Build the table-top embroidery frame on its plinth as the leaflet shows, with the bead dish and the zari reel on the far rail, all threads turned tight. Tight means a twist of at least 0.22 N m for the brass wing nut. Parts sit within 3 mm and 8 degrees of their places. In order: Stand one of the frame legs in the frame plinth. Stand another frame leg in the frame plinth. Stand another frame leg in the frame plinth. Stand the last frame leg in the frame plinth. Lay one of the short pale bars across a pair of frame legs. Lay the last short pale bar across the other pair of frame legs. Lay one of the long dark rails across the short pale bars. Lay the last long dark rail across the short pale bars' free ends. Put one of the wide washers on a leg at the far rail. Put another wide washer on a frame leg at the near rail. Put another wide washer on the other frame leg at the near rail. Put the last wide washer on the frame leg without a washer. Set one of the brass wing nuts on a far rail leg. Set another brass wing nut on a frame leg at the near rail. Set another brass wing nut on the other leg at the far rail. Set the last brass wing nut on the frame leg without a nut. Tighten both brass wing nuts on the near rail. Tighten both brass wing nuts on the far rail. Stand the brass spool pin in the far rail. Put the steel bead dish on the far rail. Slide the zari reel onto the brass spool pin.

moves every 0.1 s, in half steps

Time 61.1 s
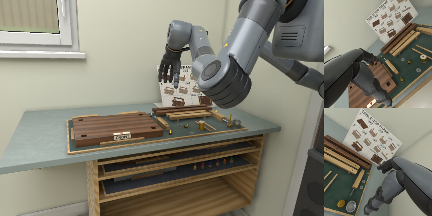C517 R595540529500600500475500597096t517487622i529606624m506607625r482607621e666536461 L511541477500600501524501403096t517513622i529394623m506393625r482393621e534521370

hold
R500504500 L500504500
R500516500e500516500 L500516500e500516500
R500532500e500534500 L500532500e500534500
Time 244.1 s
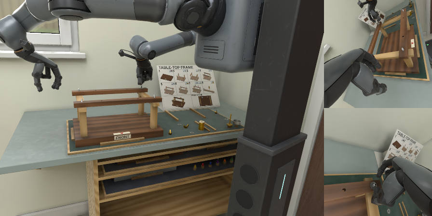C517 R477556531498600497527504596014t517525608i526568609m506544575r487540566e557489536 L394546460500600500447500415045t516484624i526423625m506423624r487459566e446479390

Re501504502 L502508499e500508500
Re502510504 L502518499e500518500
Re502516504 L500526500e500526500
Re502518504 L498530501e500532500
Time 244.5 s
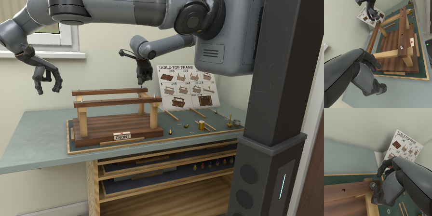C517 R478556531498600497527503596014t517525608i526568609m506544575r487540566e557491536 L394550460500600500447500415045t516484624i526423625m506423624r487459566e446482390

Re502518504 L500534500e500534500
Re502518504 L502536499e500534500
Re502518504 L502534499e500532500
Re500518504 L500530500e500532500
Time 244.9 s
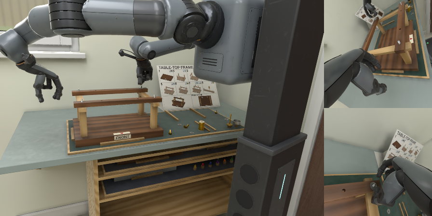C517 R478556531498600497527504596014t517525608i526568609m506544575r487540566e557495537 L394557460500600500447500415045t516484624i526423625m506423624r487459566e446490390

R500500500e499516503 L500524500e500528500
Re501512502 L501514502e500518500
hold
hold
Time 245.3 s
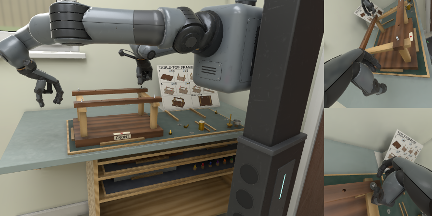C517 R477556531498600497527504596014t517525608i526568609m506544575r487540566e557497538 L394561461500600500447500415045t516484624i526423625m506423624r487459566e446494390

hold
hold
L500502500
hold
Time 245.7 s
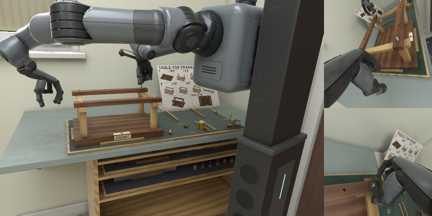C517 R477556531498600497527504596014t517525608i526568609m506544575r487540566e557497538 L394561461500600500447500415045t516484624i526423625m506423624r487459566e446494390

R502492499e500492500 L500492500e500492500
R502476499e500476500 L500474500e500476500
R500458500e500460500 L502458499e500462500
R502450499e500456500 L502450499e501456497
